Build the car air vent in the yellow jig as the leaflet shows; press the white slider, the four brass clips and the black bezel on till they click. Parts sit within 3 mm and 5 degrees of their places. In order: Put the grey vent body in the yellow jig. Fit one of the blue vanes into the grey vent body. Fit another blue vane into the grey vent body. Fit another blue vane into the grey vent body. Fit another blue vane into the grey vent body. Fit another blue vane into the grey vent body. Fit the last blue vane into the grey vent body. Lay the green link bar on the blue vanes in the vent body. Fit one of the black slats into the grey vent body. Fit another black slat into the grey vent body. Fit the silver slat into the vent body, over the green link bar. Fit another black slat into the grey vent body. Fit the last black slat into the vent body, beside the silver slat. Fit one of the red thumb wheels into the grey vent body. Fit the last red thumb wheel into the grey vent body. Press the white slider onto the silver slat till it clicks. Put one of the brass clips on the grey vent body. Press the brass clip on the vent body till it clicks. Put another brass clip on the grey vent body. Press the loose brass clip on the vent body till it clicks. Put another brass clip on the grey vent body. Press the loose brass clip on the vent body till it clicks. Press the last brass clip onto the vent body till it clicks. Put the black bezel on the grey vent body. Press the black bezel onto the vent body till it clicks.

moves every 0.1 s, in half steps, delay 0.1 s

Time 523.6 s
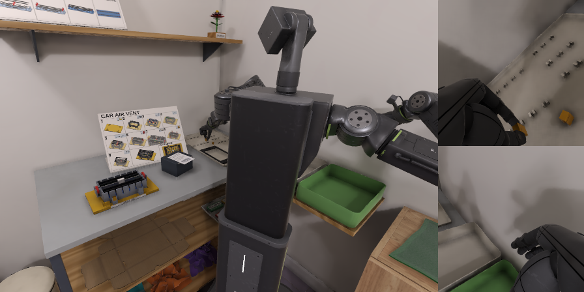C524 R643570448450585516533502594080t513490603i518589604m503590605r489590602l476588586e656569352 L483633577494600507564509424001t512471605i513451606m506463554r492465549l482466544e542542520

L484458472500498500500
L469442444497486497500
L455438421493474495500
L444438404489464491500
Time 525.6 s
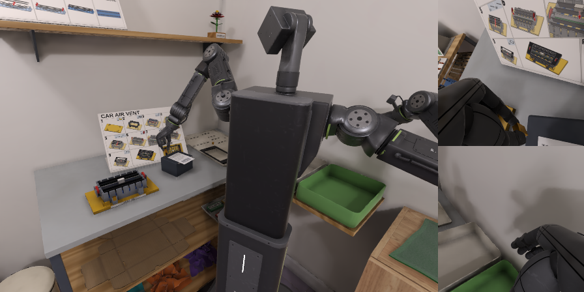C524 R643570448450585516533502594080t513490603i518589604m503590605r489590602l476588586e657569353 L435616493514599492598488518001t512471605i513451606m506463554r492465549l482466544e495511517

L451524367501458503500
L459520364504460506500
L465516360505460509500
L471514360505458509500
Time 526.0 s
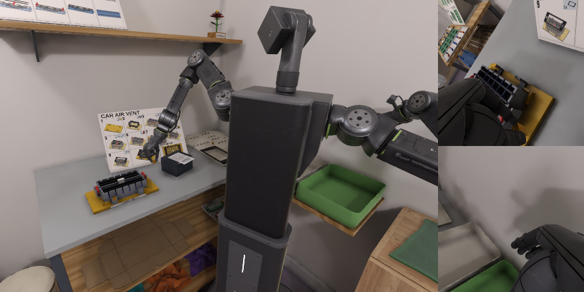C524 R643570448450585516533502594080t513490603i518589604m503590605r489590602l476588586e657569353 L427621471514599497590488541001t512471605i513451606m506463554r492465549l482466544e478517515

L476514363505458509500
L482520376506464507500
L485526394504472506500
L489534422503482503500
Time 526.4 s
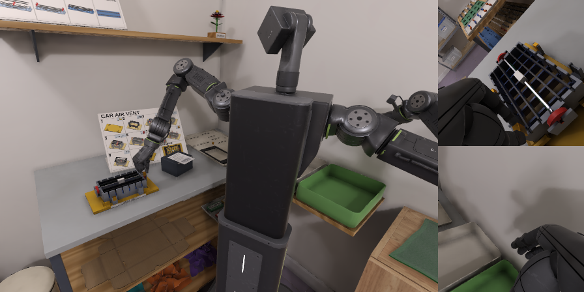C524 R643570448450585516533502594080t513490603i518589604m503590605r489590602l476588586e657569353 L423624449510599503579490560001t512471605i513451606m506463554r492465549l482466544e463527510

L493538449
L496528472
hold
hold
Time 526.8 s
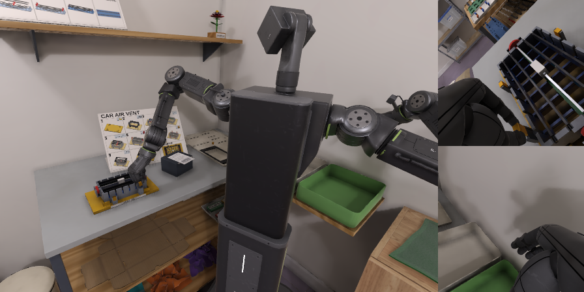C524 R642570448450585516533502594080t513490603i518589604m503590605r489590602l476588586e657569353 L422629441509599505576490565001t512471605i513451606m506463554r492465549l482466544e454535505

hold
hold
L500500500
hold
L502502501
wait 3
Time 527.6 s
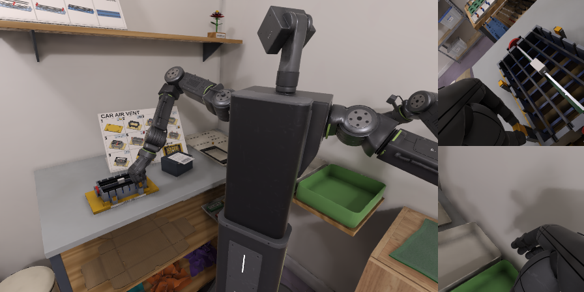C524 R643570448450585516533502594080t513490603i518589604m503590605r489590602l476588586e657569353 L422630441509600504576490565001t512471605i513451606m506463554r492465549l482466544e454535505

hold
L501502498t503490497r499499499
L501504498
L499508497
L499508497
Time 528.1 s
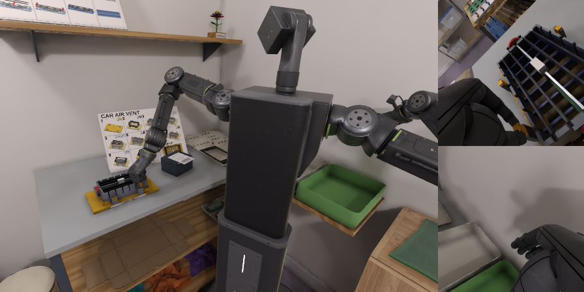C524 R643570448450585516533502594080t513490603i518589604m503590605r489590602l476588586e657569353 L422630441509600504576490565001t514471605i513451606m506463554r491464548l482466544e453536505

L497506497t500490497
L497504497499500502500
L498504499492500508500
L502506501488500514500
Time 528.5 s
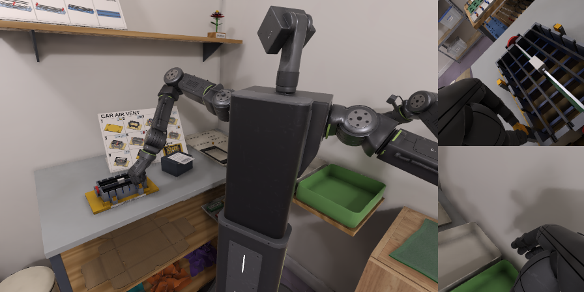C524 R643570448450585516533502594080t513490603i518589604m503590605r489590602l476588586e657569353 L422631440509600504576491565001t514471605i513451606m506463554r491464548l482466544e453537504

L507506505483500521500
L507506505483500521500
L506506502487500516500e517520518
L504504500
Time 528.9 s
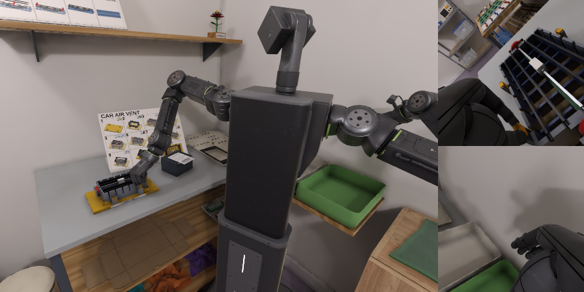C524 R643570448450585516533502594080t513490603i518589604m503590605r489590602l476588586e657569353 L422632441499600496576504565001t514471605i513451606m506463554r491464548l482466544e456540509

hold
hold
hold
hold
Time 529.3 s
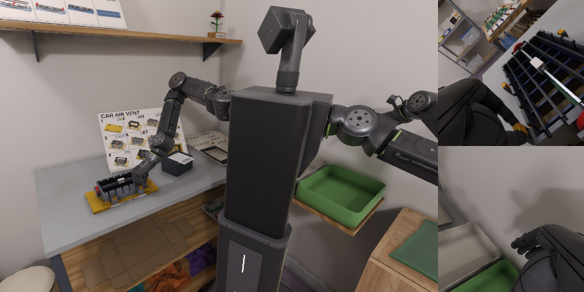C524 R643570448450585516533502594080t513490603i518589604m503590605r489590602l476588586e657569353 L422633441495600493576508565001t514471605i513451606m506463554r491464548l482466544e457541509

Lt500495499i501505499
Lt500501500i500501500
Li500499500
Lt500502500i500499500
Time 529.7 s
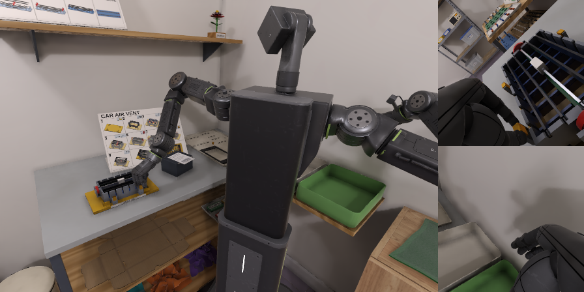C524 R643570448450585516533502594080t513490603i518589604m503590605r489590602l476588586e657569353 L422633441495600493576508565002t513471605i513450607m506463554r491464548l482466544e457541509

Lt500502500i500498500
Lt500503500i499497500
Lt500505499i499494499m500501502r500500501l500501502
Lt500504499i500495499m500502504l500501503
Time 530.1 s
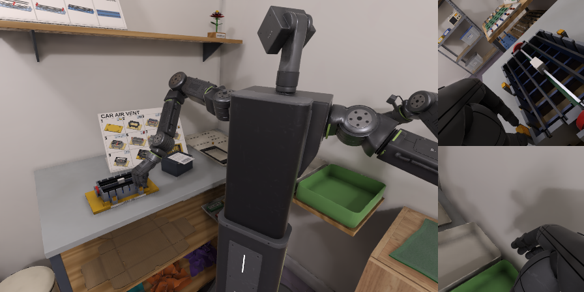C524 R643570448450585516533502594080t513490603i518589604m503590605r489590602l476588586e657569353 L422633441495600493576508565006t513474605i513448606m506463554r491464548l482466544e457541509

Lt500502499i500497499r501502504
Lm499500505r500501503
Ll500500501
Lr500500502l500500501
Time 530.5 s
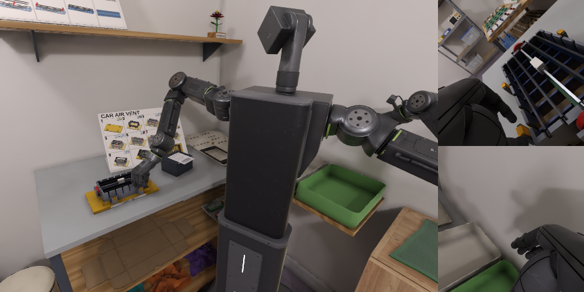C524 R643570448450585516533502594080t513490603i518589604m503590605r489590602l476588586e657569353 L422633441495600493576508565011t513477604i513444605m505464559r492466552l482467547e457541509

L503496503i500501500m500500502l500500501
L511490509m500500502r500500502l501500501
L516492513r500500502l501500501
L518500514m500499501l500500501
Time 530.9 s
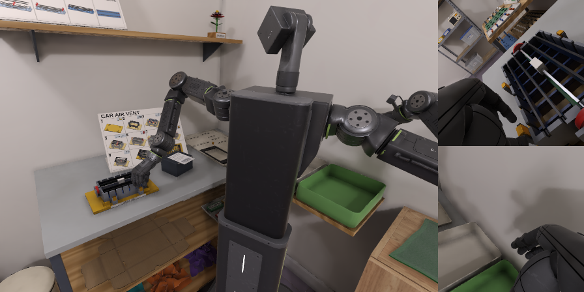C524 R643570448450585516533502594080t513490603i518589604m503590605r489590602l476588586e657569353 L423632441495600493576508565010t513477604i513444605m505464562r492466553l482467548e458541510

L515508511l500500501
L508512506r500501501l500500501
L504512502
hold
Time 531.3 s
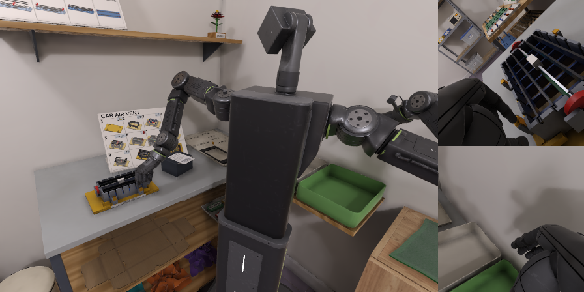C524 R643570448450585516533502594080t513490603i518589604m503590605r489590602l476588586e657569353 L426633443495600493576509565011t513477604i513444605m505463562r492466555l482467549e460541512

L500494500
L500476500
L498458499
L501448498
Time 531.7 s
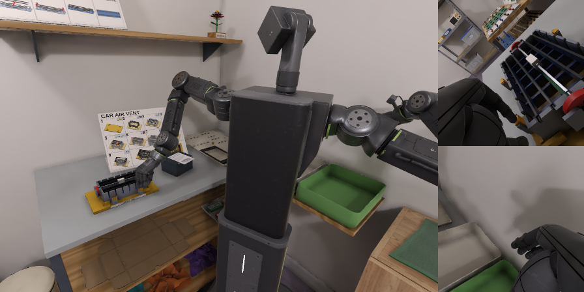C524 R643570448450585516533502594080t513490603i518589604m503590605r489590602l476588586e657569353 L426632444495600493576509565011t513477604i513444605m505463562r492467555l482467549e460540512

L501456498
L501472498
hold
hold
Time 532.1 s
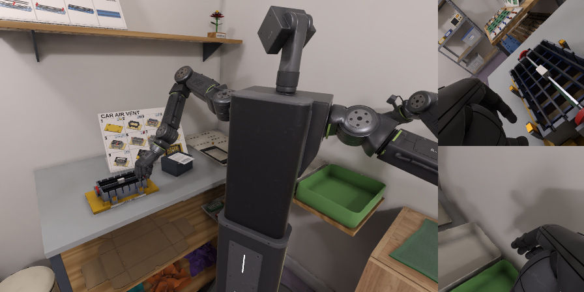C524 R643570448450585516533502594080t513490603i518589604m503590605r489590602l476588586e657569353 L426624443495600493576508565011t513477604i513444605m505463562r492467555l482467549e463535513

hold
L489482511
L478464521500502500500
L467460534497512501500
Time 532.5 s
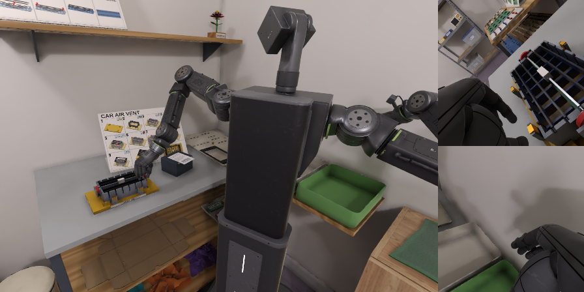C524 R643570448450585516533502594080t513490603i518589604m503590605r489590602l476588586e657569353 L425623444495600493576508565011t513477604i513444605m505463562r492467555l482467549e464534513

L458466543496524505500
L450478553494536508500
L445488560493542512500
L443492561493544512500
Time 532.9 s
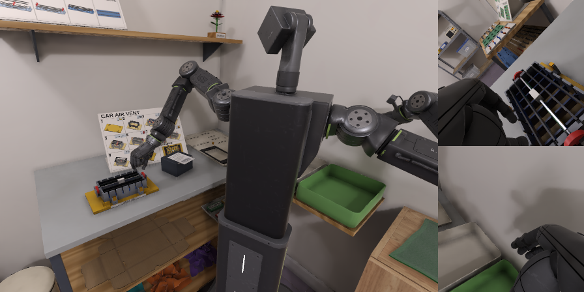C524 R643570448450585516533502594080t513490603i518589604m503590605r489590602l476588586e657569353 L419617451492599492582511555011t513477604i513444605m505463562r492467555l482467549e469530515

L442494563493546512500
L442494563495546513500e514526514
L446494562495546513500
L453494563495546513500
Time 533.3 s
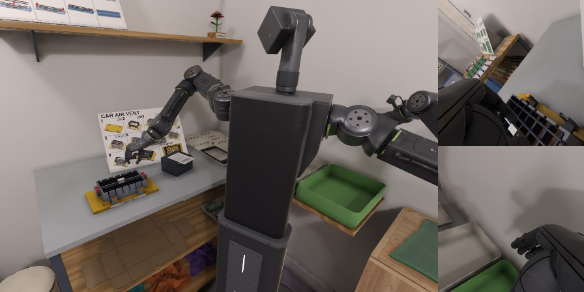C524 R643570448450585516533502594080t513490603i518589604m503590605r489590602l476588586e657569353 L409616461483598491593519531011t513477604i513444605m505463562r492467555l482467549e473535519

L463494563493546512500
L476496564493546512500
L487496564494546510500
L501496565495546507500
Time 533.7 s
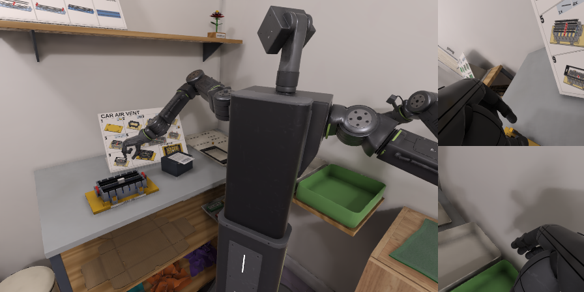C524 R643570448450585516533502594080t513490603i518589604m503590605r489590602l476588586e657569353 L401615474473596493596527501011t513477604i513444605m505463562r492467555l482467549e477541522

L513496568497546503500e522504509
L531498573497548497500
L546498577497548492500
L565498579496548490500
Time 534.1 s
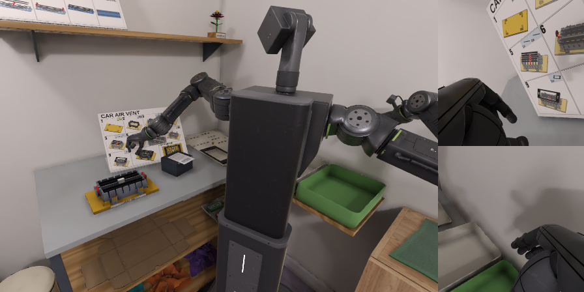C524 R643570448450585516533502594080t513490603i518589604m503590605r489590602l476588586e657568353 L403615484470595497593529478011t513477604i513444605m505463562r492467555l482467549e480541523

L579500580496546488500e564480518
L594500582496546488500e570474514
L602500583496546488500e576472510
L607500583496548488500e581472507
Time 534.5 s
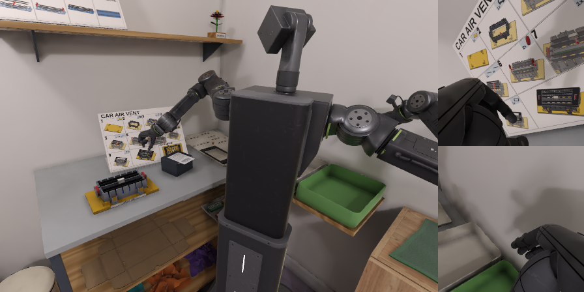C524 R643570448450585516533502594080t513490603i518589604m503590605r489590602l476588586e656568352 L415615499476597502585522453011t513477604i513444605m505463562r492467555l482467549e491539526

L609500582497546486500e584474502
L609502582497546486500e582470499
L607502581497546486500e580466496
L605502582495548487500e575468490
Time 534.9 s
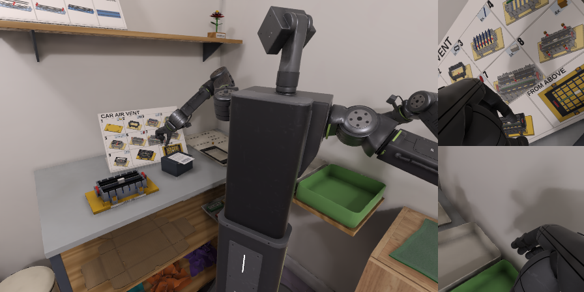C524 R643570448450585516533502594080t513490603i518589604m503590605r489590602l476588586e657569353 L434615513483598505570515431011t513477604i513444605m505463562r492467555l482467549e505534527

L601504585495548487500e570472488
L597506590495548487500e564474485
L592510592496546488500e555478486
L585512593497546490500e544488488
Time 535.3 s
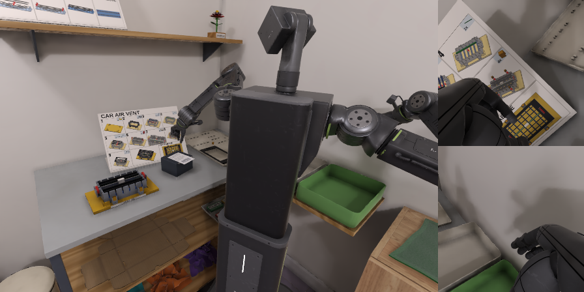C524 R643570448450585516533502594080t513490603i518589604m503590605r489590602l476588586e656568352 L452616528492600505549509414011t513477604i513444605m505463562r492467555l482467549e518529525

L579514591499546491500e536496491
L570516592500548494500e528506496
L566520592502548496500e518512499
L561522594503548499500
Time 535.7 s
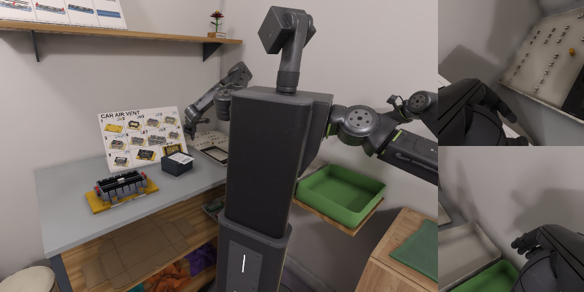C524 R643570448450585516533502594080t513490603i518589604m503590605r489590602l476588586e656569352 L467619545498600505521505402011t513477604i513444605m505463562r492467555l482467549e526529524

L558526595504548500500
L553528597504548500500
L550528599503548497500e489536511
L548530600503548497500e482538512
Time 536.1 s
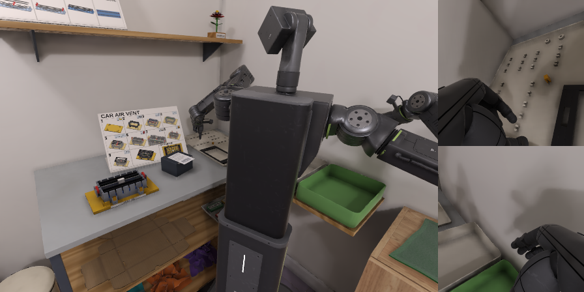C524 R643570448450585516533502594080t513490603i518589604m503590605r489590602l476588586e656569352 L476623560500600506497506400011t513477604i513444605m505463562r492467555l482467549e527533524

L546530599503548499500e478542512
L546530594504546500500e476546512
L542532587504540500500
L532532569504528500500
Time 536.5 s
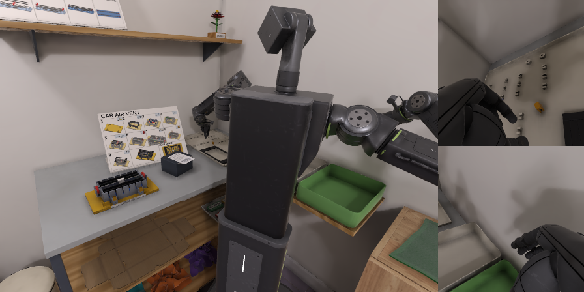C524 R643570448450585516533502594080t513490603i518589604m503590605r489590602l476588586e656569352 L485628577502600507469507405011t513477604i513444605m505463562r492467555l482467549e524540526

L523532550503514499500e491554505
L512524529
hold
hold
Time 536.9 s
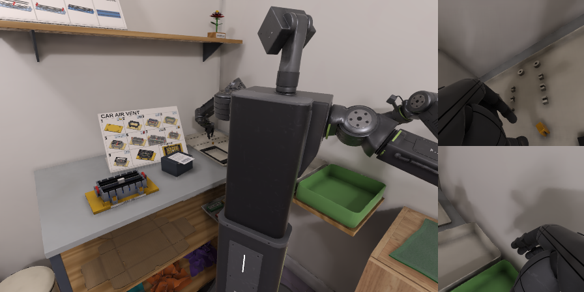C524 R643570448450585516533502594080t513490603i518589604m503590605r489590602l476588586e656569352 L490633587504600507457508410011t513477604i513444605m505463562r492467555l482467549e522548527

hold
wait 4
L496498498
hold
hold
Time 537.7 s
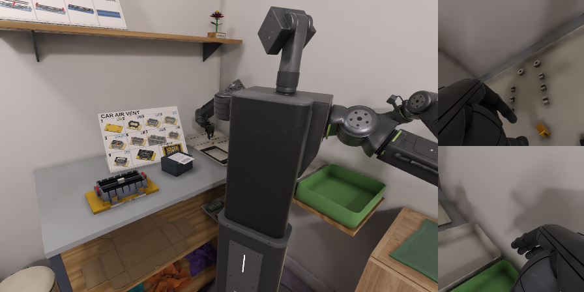C524 R643570448450585516533502594080t513490603i518589604m503590605r489590602l476588586e657569353 L490634587504600508458509410011t513477604i513444605m505463562r492467555l482467549e522549527

hold
L509508493
L520518489500498500500
L525526486
L521528487
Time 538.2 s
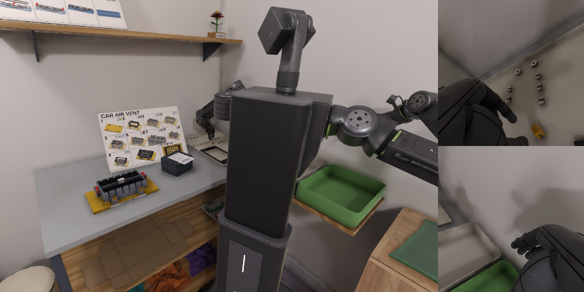C524 R643570448450585516533502594080t513490603i518589604m503590605r489590602l476588586e657569353 L492636586504600508458509410011t513477604i513444605m505463562r492467555l482467549e523549527

L512528492
L504526495
L501518498
hold
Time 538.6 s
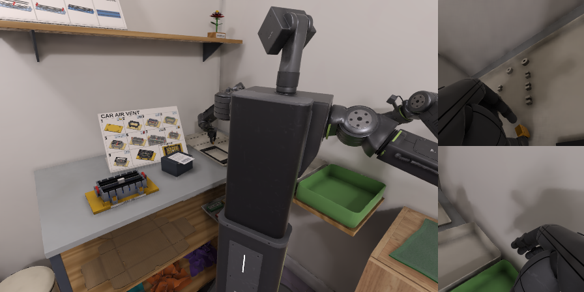C524 R643570448450585516533502594080t513490603i518589604m503590605r489590602l476588586e657569353 L494641585504600508458508409011t513477604i513444605m505463562r492467555l482467549e524552527

hold
hold
Lt499496500i500505500l501501501
hold
Li500505500
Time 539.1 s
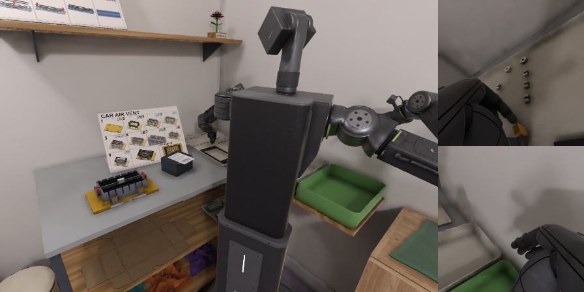C524 R643570448450585516533502594080t513490603i518589604m503590605r489590602l476588586e657569353 L494641585504600508458509409008t513476604i513446606m505463562r492467555l482467550e524553527

Lt500497500i501506500
Lt500497500
Lt500497500i501506500
Li500504498
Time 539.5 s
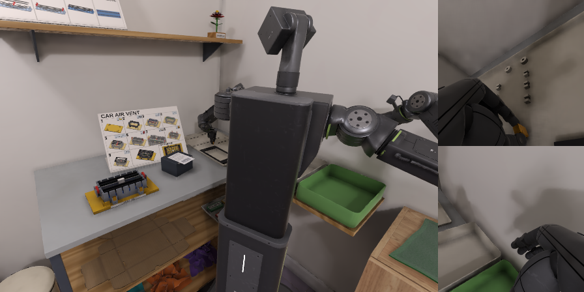C524 R643570448450585516533502594080t513490603i518589604m503590605r489590602l476588586e657569353 L494641585504600508458509409003t512473604i513451606m505463563r492467556l482468550e524553527

Lt501493498i501508497m500500497r500500498l500500498
hold
Lt501490497i501508497r500500497
Lm500500497l501500498
